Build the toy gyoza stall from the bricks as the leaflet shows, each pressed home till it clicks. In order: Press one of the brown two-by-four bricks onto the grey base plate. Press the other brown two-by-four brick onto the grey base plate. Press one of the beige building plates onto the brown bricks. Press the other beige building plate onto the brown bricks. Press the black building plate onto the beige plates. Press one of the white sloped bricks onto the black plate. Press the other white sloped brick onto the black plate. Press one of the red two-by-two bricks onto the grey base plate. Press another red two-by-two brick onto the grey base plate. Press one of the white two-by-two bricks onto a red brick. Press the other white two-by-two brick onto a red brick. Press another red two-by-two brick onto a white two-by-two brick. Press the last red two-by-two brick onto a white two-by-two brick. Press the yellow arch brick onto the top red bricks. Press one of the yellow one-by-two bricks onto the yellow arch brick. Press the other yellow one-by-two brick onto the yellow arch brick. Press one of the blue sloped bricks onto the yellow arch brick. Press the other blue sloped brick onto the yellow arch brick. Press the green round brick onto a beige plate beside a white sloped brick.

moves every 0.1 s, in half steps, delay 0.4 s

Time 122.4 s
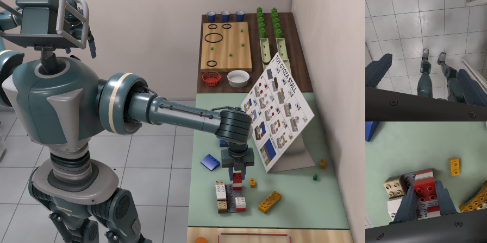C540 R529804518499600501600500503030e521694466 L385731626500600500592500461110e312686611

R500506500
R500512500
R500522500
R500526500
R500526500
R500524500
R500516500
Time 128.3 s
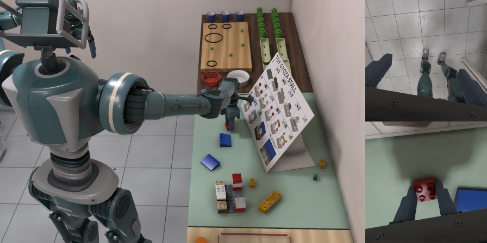C540 R530815602500600500527500404030e508730537 L385731626500600500592500461110e312686611

R503442431500484500500
R501450400499474501500
R500462381499466501500
R500468373499460501500
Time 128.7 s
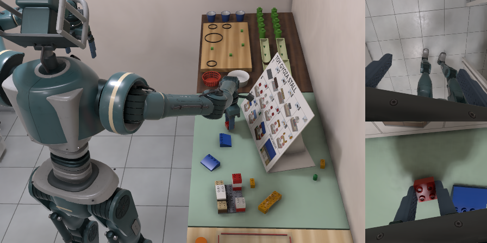C540 R530811600500600500529500404030e511729534 L385731627500600500592500461110e312686611

R499472371499456501500
R499472371499452501500
R501472370499450501500
R501472370499448501500
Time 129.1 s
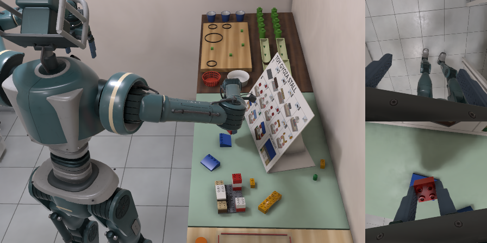C540 R530801578501600500548500413030e523720511 L385731626500600500592500461110e312686611

R499472371499448501500
R500472373499448501500
R500472373499450501500
R500474373499452501500e454422420
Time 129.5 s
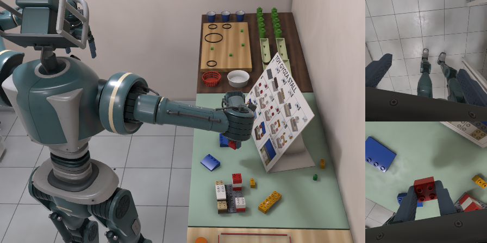C540 R530794549501600500576500436030e526708484 L385731626500600500592500461110e312686611

R500484373500456500500e448428428
R500498376500460500500e452438446
R501528400499468501500e475466477
R503556431499474501500e501500501
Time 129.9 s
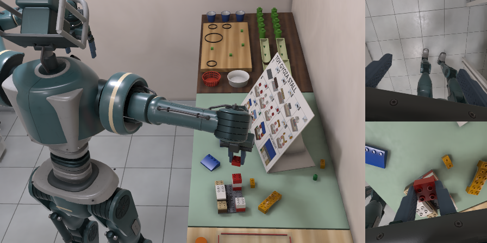C540 R530788521500600500595500469030e520690464 L385731626500600500592500461110e312686611

R501562463497482500500
R502552487499490499500
R501530499
hold
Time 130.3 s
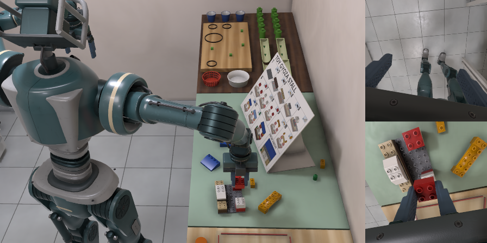C540 R529791497500600501600500496030e511677452 L385731626500600500592500461110e312686611

R500500500500500500500
hold
hold
R500506500
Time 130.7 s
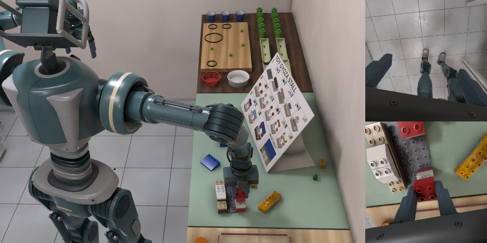C540 R530800494500600500600500503030e514682456 L385731626500600500592500461110e312686611

R500514500501500501500
R503516500
R501510501
R500506500
R500506500
hold
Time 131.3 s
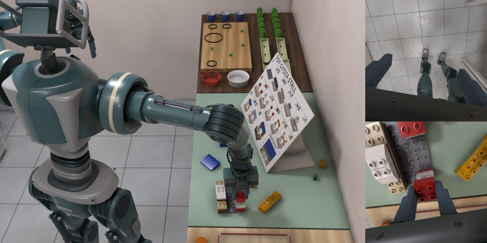C540 R530801494500600500600500503030e515682456 L385731626500600500592500461110e312686611

R500502500
hold
hold
hold
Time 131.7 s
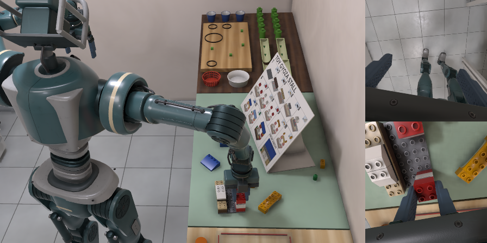C540 R530803494499600501600501503030e516684457 L385731626500600500592500461110e312686611

R499504499
R499508499
R499514499
R499522499
R499530499
R499532499
R500522500
R500514500
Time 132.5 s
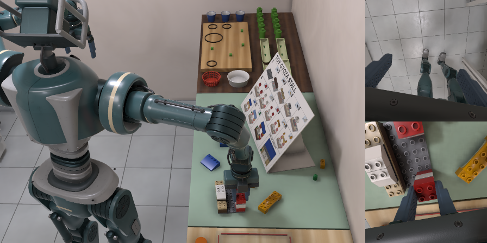C540 R530803494500600500600500503030e516684457 L385731627500600500592500461110e312686611

R500504500
R500500500
R500498500
R500496500
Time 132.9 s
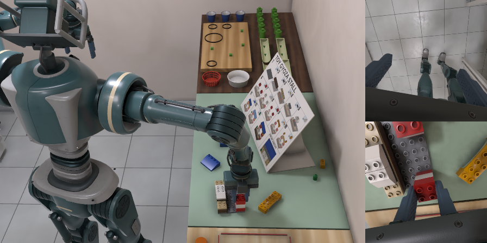C540 R530804494500600500600500503030e516685458 L385731626500600500592499461110e312686611

hold
hold
R500500500
R500500500500500500517
